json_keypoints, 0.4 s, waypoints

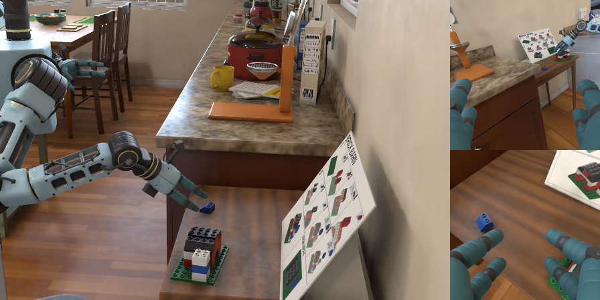R 377 -421 106, 75 9 -65, 12 -99 0, 45, tips 18 -31 131, 19 30 131, -19 31 131, -19 -31 131. L 282 339 242, 42 -91 -7, -89 -40 -21, 112, tips 19 66 131, 19 -66 131, -19 -66 131, -19 66 131. Base. Camera -76 -1573 682, 40 85 -35, 91 -41 3
{"right": {"points": [286.4, -431.9, 184.3, 372.8, -389.0, 105.8, 380.3, -453.6, 105.7], "thumb": [18.5, -30.8, 131.4], "index": [18.6, 30.4, 131.1], "middle": [-18.6, 30.7, 131.3], "ring": [-18.6, -30.7, 131.2]}, "left": {"points": [232.0, 447.9, 250.5, 223.5, 313.1, 228.3, 341.2, 365.5, 255.7], "thumb": [18.6, 66.1, 131.0], "index": [18.6, -66.1, 131.0], "middle": [-18.6, -66.1, 131.0], "ring": [-18.6, 66.1, 131.0]}, "base": [0.0, 0.0, 0.000]}

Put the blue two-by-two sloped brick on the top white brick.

{"right": {"points": [350.8, -324.5, 155.6, 448.1, -332.7, 78.7, 421.4, -391.9, 78.7], "thumb": [18.5, -30.8, 131.3], "middle": [-18.6, 30.4, 131.3], "ring": [-18.6, -30.4, 131.3]}, "left": {"points": [232.5, 448.3, 250.3, 223.9, 313.5, 228.0, 341.6, 365.8, 255.4]}, "base": [0.1, -0.1, 0.000]}
